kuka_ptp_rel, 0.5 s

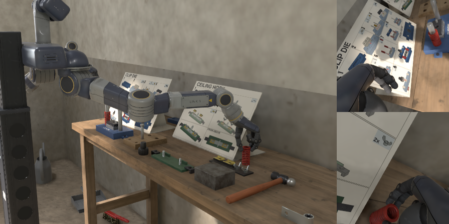R joints 61 80 -74 39 74 -54 -5, 602 -604 67, 0 0 -100, 94 -34 0, 25, tips 15 26 124, 24 66 125, 6 66 125, -10 40 64, -21 39 57. L joints 84 76 -54 86 102 -100 -46, 402 420 201, 0 1 -100, -64 77 1, 46, tips 15 -16 124, 24 -77 125, 6 -77 125, -10 -40 66, -21 -39 60. Torso joints 521. Base. Camera -437 -1570 526, 56 80 -22, 82 -57 0

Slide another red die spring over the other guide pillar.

R: PTP_REL {A1 1.67, A2 4.51, A3 -0.82, A4 3.75, A5 3.00, A6 -4.09, A7 1.10}
R: GRIP(9.8)
R: SET_thumb({thumb_x 0.2, thumb_y 1.7, thumb_z -1.0})
R: SET_index({index_x -0.2, index_y -1.2, index_z -0.8})
R: SET_middle({middle_x 0.2, middle_y -1.0, middle_z -0.8})
R: SET_ring({ring_x 0.1, ring_y 0.0, ring_z -3.3})
R: SET_little({little_x -0.6, little_y 0.8, little_z -2.9})
L: PTP_REL {A1 0.03, A2 0.04, A3 0.06, A4 0.00, A5 0.06, A6 -0.05, A7 0.01}
